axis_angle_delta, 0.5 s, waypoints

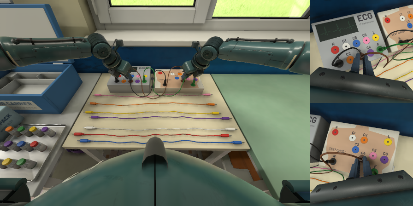R 604 -159 76, 45 20 -87, 41 -91 0, 11. L 577 131 92, 42 -25 -88, -51 -86 0, 11. Base. Head 0 49. Camera 106 0 429, 66 0 -75, 0 -100 0

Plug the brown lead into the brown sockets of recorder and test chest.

right position: 0.0 -0.1 -2.8; rotation: 0.00 1.00 0.00 1.0; gripper: 0.0
left position: 0.0 0.1 -2.7; rotation: 0.68 0.73 0.00 0.7; gripper: 0.0
base: 0.0 0.0 0.0
head: -0.1 -0.1
